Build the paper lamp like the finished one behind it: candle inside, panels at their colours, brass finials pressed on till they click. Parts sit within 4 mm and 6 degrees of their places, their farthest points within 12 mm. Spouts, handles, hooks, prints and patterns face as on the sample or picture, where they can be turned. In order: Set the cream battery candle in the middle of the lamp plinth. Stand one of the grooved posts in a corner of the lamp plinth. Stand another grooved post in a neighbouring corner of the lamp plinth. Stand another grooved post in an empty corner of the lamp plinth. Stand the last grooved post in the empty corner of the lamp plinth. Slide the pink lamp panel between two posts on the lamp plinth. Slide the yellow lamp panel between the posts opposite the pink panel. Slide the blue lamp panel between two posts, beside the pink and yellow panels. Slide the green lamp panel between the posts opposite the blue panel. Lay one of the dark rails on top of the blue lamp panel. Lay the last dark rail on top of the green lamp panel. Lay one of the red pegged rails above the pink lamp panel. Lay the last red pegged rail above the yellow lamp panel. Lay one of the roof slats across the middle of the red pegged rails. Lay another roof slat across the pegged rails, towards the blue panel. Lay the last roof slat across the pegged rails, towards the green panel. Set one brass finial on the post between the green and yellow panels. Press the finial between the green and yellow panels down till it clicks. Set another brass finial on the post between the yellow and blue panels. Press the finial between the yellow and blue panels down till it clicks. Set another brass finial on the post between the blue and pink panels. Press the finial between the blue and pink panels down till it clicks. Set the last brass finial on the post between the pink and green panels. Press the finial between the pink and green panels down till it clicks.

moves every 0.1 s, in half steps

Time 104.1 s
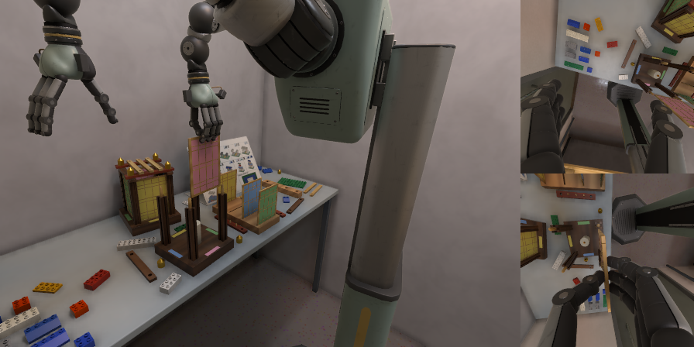C522 R462549444510599494582488444000t500489645i523507647m500507646r477506646e497453505 L407532391500600500546500589126t500576645i523426647m500426647r477426647e444442328

R504520502
R502520502
R504520500
R504518500
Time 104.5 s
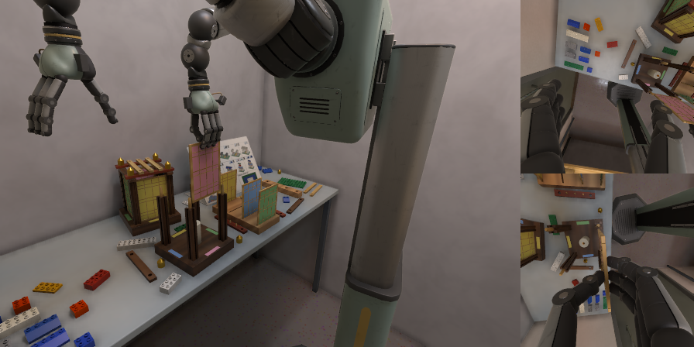C522 R462553444511599494582488444000t500489645i523507647m500507646r477506646e496456505 L407532391500600500546500589126t500576645i523426647m500426647r477426647e444442328

R504512502500500500500
hold
hold
hold
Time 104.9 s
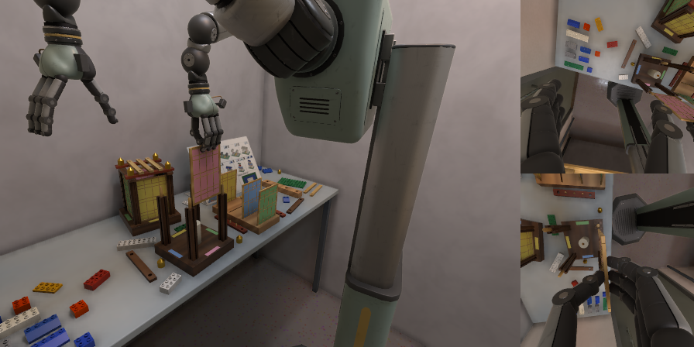C522 R462555444511599494582488444000t500489645i523507647m500507646r477506646e496457505 L407532391500600500546500589126t500576645i523426647m500426647r477426647e444442328

hold
hold
R504498502
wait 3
R504502502
R502506502
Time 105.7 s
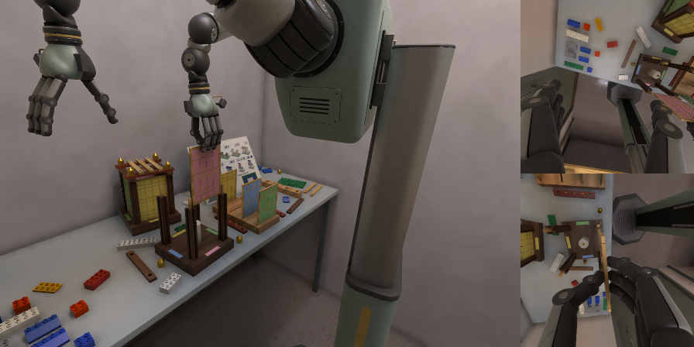C522 R462555444511599494582488444000t500489645i523507647m500507646r477506646e496458505 L407532391500600500546500589126t500576645i523426647m500426647r477426647e444442328

R502510500
R504510500
R504510500
R504508500
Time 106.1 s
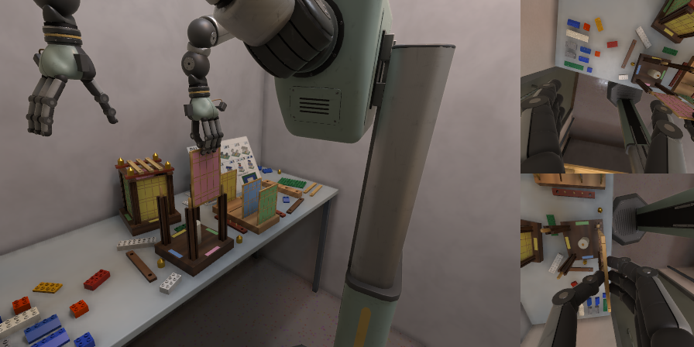C522 R462558444511599494582488444000t500489645i523507647m500507646r477506646e495459505 L407532391500600500546500589126t500576645i523426647m500426647r477426647e444442328

R502504502
hold
hold
R504498500
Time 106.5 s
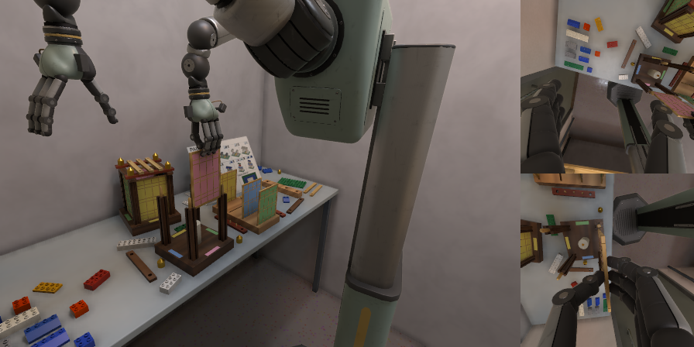C522 R462558444511599494582488444000t500489645i523507647m500507646r477506646e495460505 L407532391500600500546500589126t500576645i523426647m500426647r477426647e444442328

R504500500
R504512500
R504528500
R504544500
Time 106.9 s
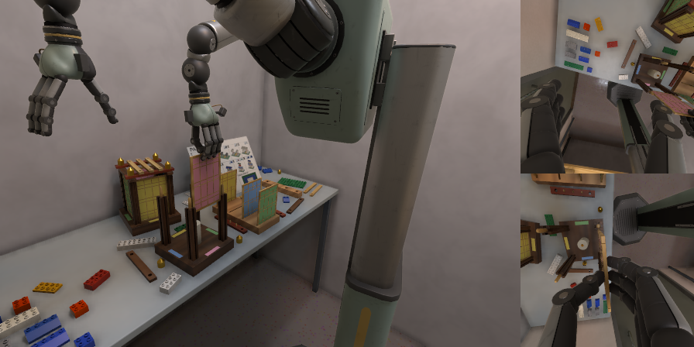C522 R462563444511599494582488444000t500489645i523507647m500507646r477506646e494461505 L407532391500600500546500589126t500576645i523426647m500426647r477426647e444442328

R504556500e486532492
R504562500e486534492
R504564500
R504562502
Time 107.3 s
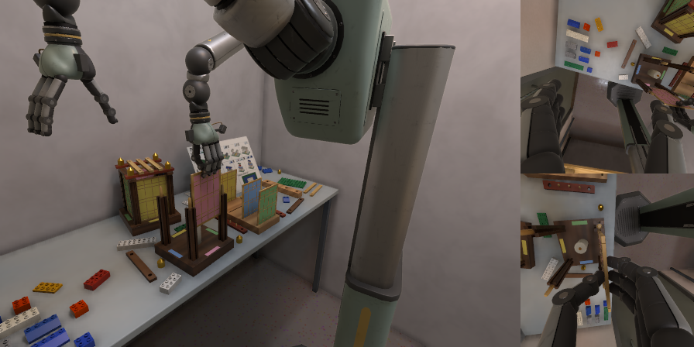C522 R462577444511599494582488444000t500489645i523507647m500507646r477506646e491469503 L407532391500600500546500589126t500576645i523426647m500426647r477426647e445442328

R504562500
R506562500500502500500t500511495i500490495
R504562500
R504562500
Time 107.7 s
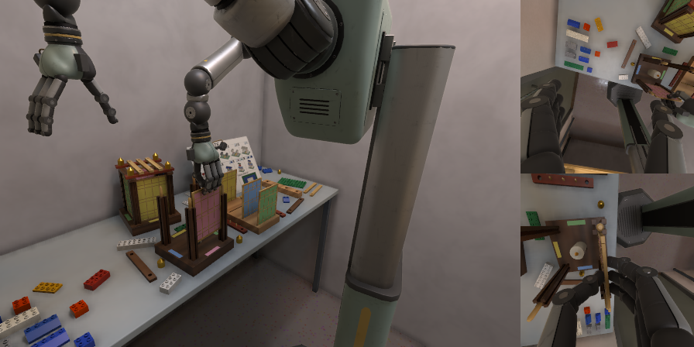C522 R462591444511599494581487443000t500489645i523506646m500507646r477506646e488479502 L407532391500600500546500589126t500576645i523426647m500426647r477426647e445442328

R504560500
R504550500
R504534500
R504522502
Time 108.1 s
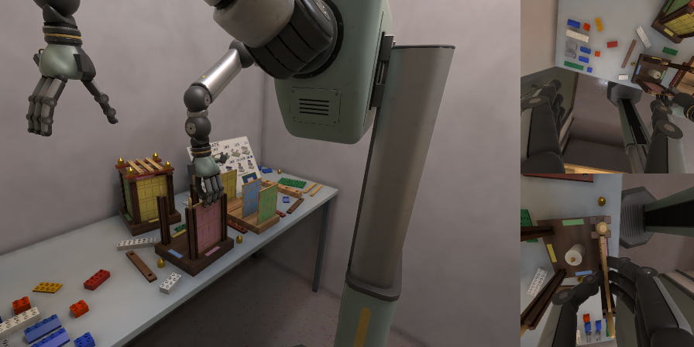C522 R462601444511599494581488443000t500489645i523506646m500507646r477506646e487487500 L407532391500600500546500589126t500576645i523426647m500426647r477426647e445442328

R504514502e496504494
hold
R502500500
hold
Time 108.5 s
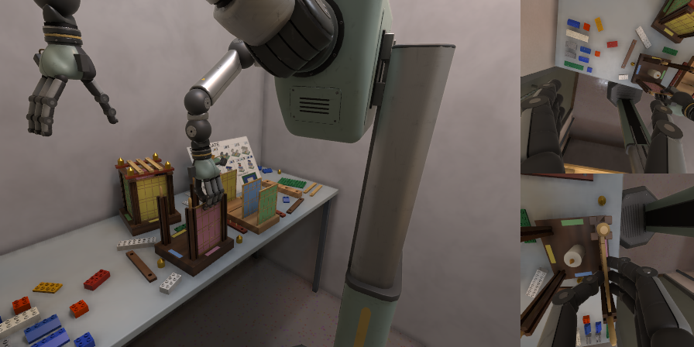C522 R463602444511599494581488443000t500489645i523506646m500507646r477506646e486487500 L407532391500600500546500589126t500576645i523426647m500426647r477426647e444442328

hold
Rt500509497i500493497m500498499r500494498
Rt500503499i500498499m500499500r500498499
Rt500499500i500501500m500501500r500501500
hold
Rt500499500i500501500m500501500r500501500
Rm500501500
Rt500497500i500503500m500503500r500503500
Rt500493500i500508500m500508500r500508500
Rt500491499i500511500m500510500r500510500
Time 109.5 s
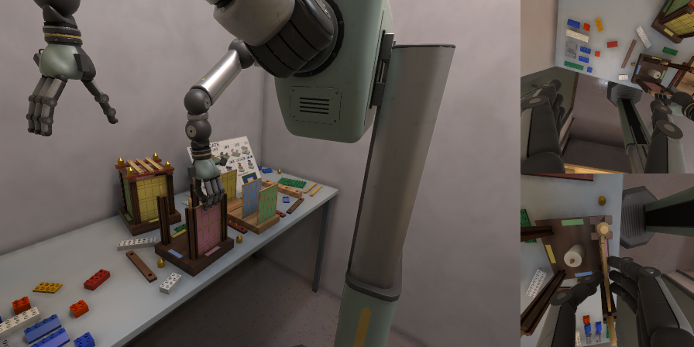C522 R463602444511599494581488443009t500484645i523511647m500511646r477511647e486487499 L407532391500600500546500589126t500576645i523426647m500426647r477426647e444442328

Rt500494500
Rt500497500r500505500
hold
R504496500
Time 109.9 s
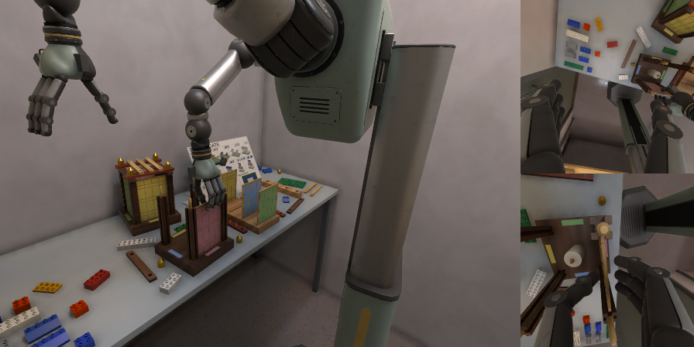C522 R463602444511599494581488443022t500479645i523519647m500519646r477519647e486487499 L407532391500600500546500589126t500576645i523426647m500426647r477426647e444442328

R504484500
R502468502
R502452502
R502444502
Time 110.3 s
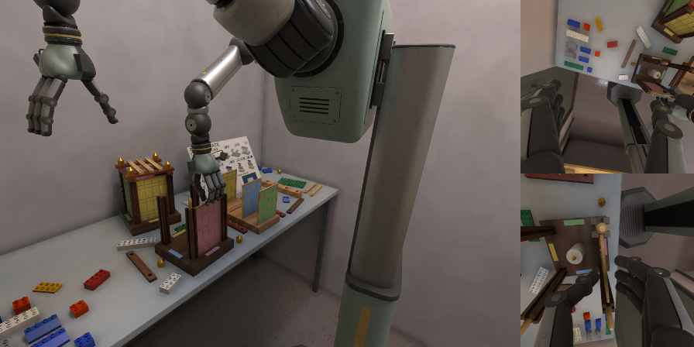C522 R462596444511599494581488443022t500479645i523520647m500519646r477519647e487483501 L407532391500600500546500589126t500576645i523426647m500426647r477426647e444442328

R502440504
R504444508t500499500i500501500m500502500r500502500
R504452518t500496500i500504500m500504500r500504500
R504460532m500504500
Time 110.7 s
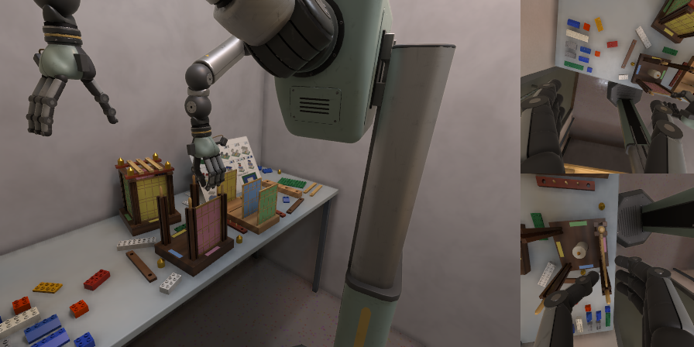C522 R463584446511599494581488443025t500478645i523521647m500521646r477521647e490476504 L407532391500600500546500589126t500576645i523426647m500426647r477426647e444442328

R504470546
R504480562500502500500
R507490582e536482548
R509500598500502502500e542486552
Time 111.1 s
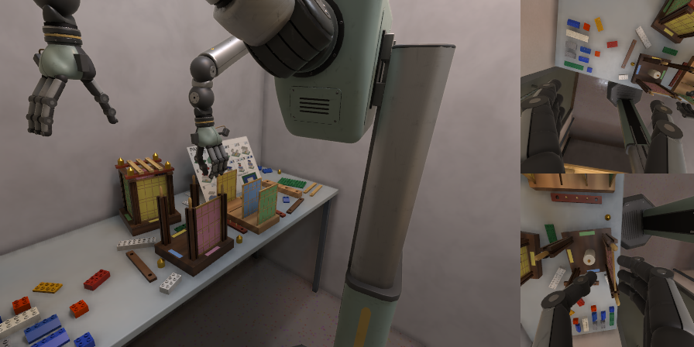C522 R463580458511599494581488442030t500475645i523523647m500523646r477523647e496471513 L407532391500600500546500589126t500576645i523426647m500426647r477426647e444442328

R509510606
R509518610502502502500
R509524610502504502500
R509528608
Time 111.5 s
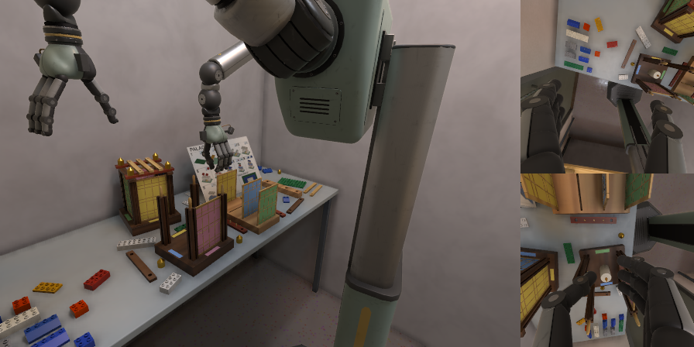C522 R465583482509599494580489441030t500475645i523523647m500523647r477523647e507471525 L407532391500600500546500589126t500576645i523426647m500426647r477426647e445442328

R507530606500502502500
R507530608502504502500e542532540
R509532608e540538538
R509532606500502502500e540542534
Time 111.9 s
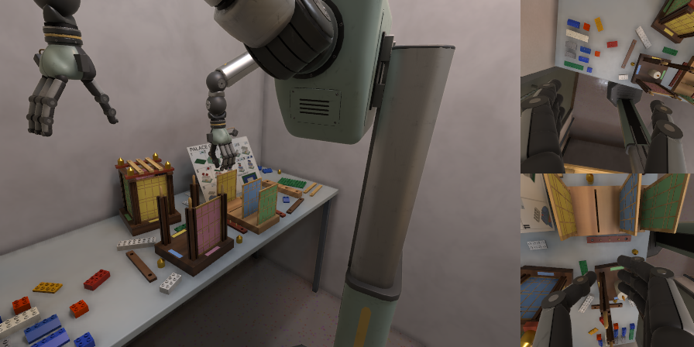C522 R466590505508599494579490439030t500475645i523523647m500523647r477523647e517477535 L407532391500600500546500589126t500576645i523426647m500426647r477426647e445442328

R509534606500502502500
R509536604502502502500e528540520
R505532596502502502500e520540514
R507532582
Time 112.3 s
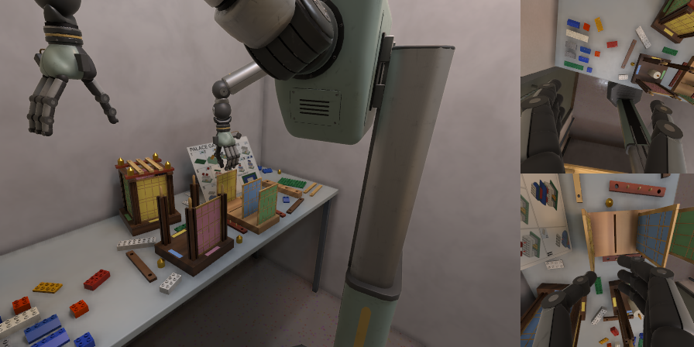C522 R467598528507600494578491438030t500475645i523523647m500523646r477523647e524485540 L407532391500600500546500589126t500576645i523426647m500426647r477426647e445442328

R504526556502502502500
R506522534
R502510516
hold
